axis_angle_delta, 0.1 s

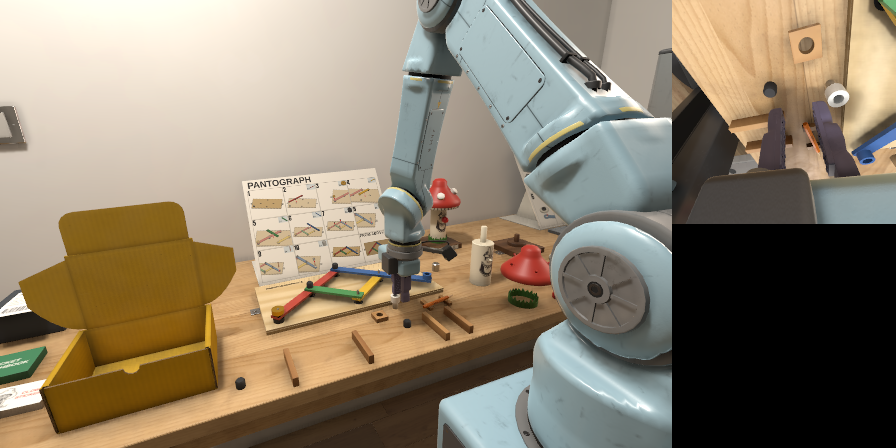R 61 -385 64, 0 -1 -100, -1 -100 1, 25. Base. Camera 377 144 403, -30 -91 -29, -94 33 -5

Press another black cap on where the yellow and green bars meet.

position: -0.6 2.2 -0.4; rotation: 0.95 0.28 0.11 0.3
